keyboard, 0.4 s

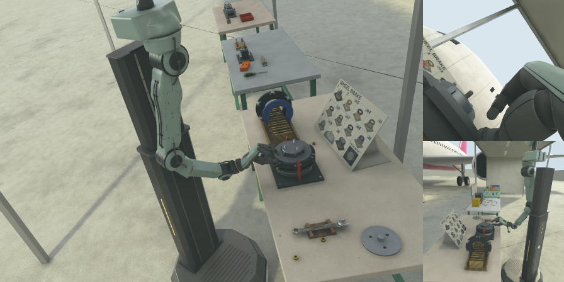R 117 1026 1286, 94 32 -15, 35 -91 23, 8, tips 24 36 149, 22 72 149, 8 54 77, -13 51 68. Base. Camera 1156, -11 56 82, 98 19 0

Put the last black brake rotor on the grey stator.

> a6 r20 w8 k5 e9 j4 z2 thumb -1 3 1 index 0 -1 1 middle 0 1 6 ring 0 -1 6
